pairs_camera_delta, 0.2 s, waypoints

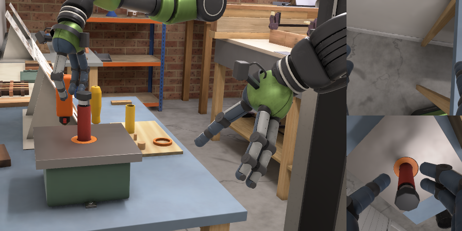R -233 -56 991, -5 96 28, 28 -25 92, 37, tips 0 -27 145, 12 28 146, -12 28 146. L 78 61 679, -60 80 -1, -38 -28 88, 126, tips 0 75 145, 12 -74 147, -12 -74 147. Base. Camera 466, 5 -96 -28

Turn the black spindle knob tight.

R: position x=+36 y=+11 z=-32 rotation rx=+0.0 ry=+0.0 rz=+0.5 grip=+2 thumb thumb_x=+0 thumb_y=-2 thumb_z=+0 index index_x=+0 index_y=-1 index_z=+0 middle middle_x=+0 middle_y=+0 middle_z=+0 | L: position x=+1 y=+0 z=-1 rotation rx=+0.0 ry=+0.0 rz=+0.1 | base forward=+0 left=+0 turn_left=+0.0
